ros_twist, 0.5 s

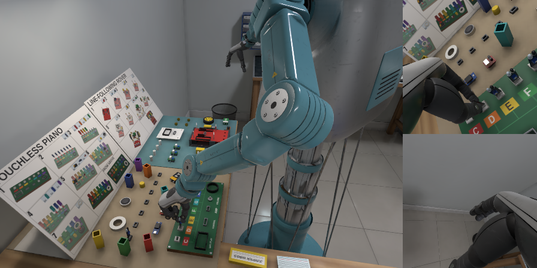R 542 -166 255, 0 0 -100, 100 0 0, 96, tips 15 -12 123, 21 106 124, 4 106 125. L 74 514 56, -14 -11 -98, -73 -66 18, 0, tips 16 -38 124, 17 -52 125, 6 -45 63. Base. Camera -376 774 668, 67 -52 -53, -62 -78 -2

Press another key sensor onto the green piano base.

right_twist: {linear: {x: 0.000, y: 0.000, z: 0.000}, angular: {x: 0.00, y: 0.00, z: 0.00}}
right_gripper: {position: 0.096}
right_thumb: {thumb_x: 0.000, thumb_y: 0.000, thumb_z: 0.000}
right_index: {index_x: 0.000, index_y: 0.000, index_z: 0.000}
right_middle: {middle_x: 0.000, middle_y: 0.000, middle_z: 0.000}
left_twist: {linear: {x: -0.001, y: 0.000, z: -0.009}, angular: {x: 0.00, y: 0.00, z: 0.00}}
left_gripper: {position: 0.001}
left_thumb: {thumb_x: -0.001, thumb_y: 0.008, thumb_z: 0.002}
left_index: {index_x: -0.001, index_y: -0.008, index_z: 0.004}
left_middle: {middle_x: 0.000, middle_y: 0.001, middle_z: 0.005}
cmd_vel: {linear: {x: 0.000, y: 0.000}, angular: {z: 0.000}}
